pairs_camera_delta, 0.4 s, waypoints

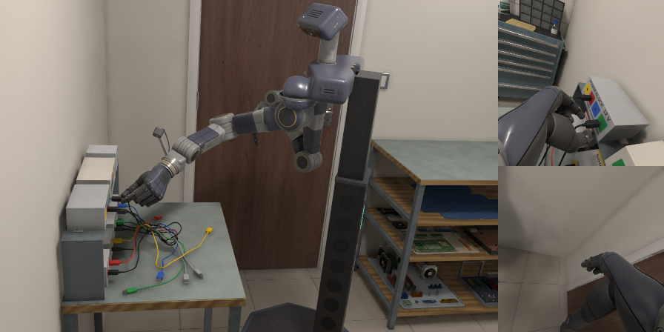R -20 -111 2239, -8 93 36, -95 -18 26, 96, tips 15 -12 123, 21 106 124, 4 106 125, -13 107 122, -28 104 102. L -348 88 1422, -86 51 -3, -25 -37 90, 11, tips 15 -28 124, 15 -65 125, 6 -44 74, -10 -40 66, -21 -39 60. Base. Camera 834, 8 -93 -36

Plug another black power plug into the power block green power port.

R: position x=+0 y=+0 z=+0 rotation rx=+0.0 ry=+0.0 rz=-0.1 | L: position x=+0 y=+0 z=+3 rotation rx=+0.5 ry=-4.5 rz=-2.3 grip=-9 thumb thumb_x=+0 thumb_y=-7 thumb_z=+0 index index_x=+1 index_y=+8 index_z=+0 middle middle_x=+0 middle_y=+0 middle_z=+0 ring ring_x=+0 ring_y=+0 ring_z=-1 little little_x=+0 little_y=+0 little_z=+0
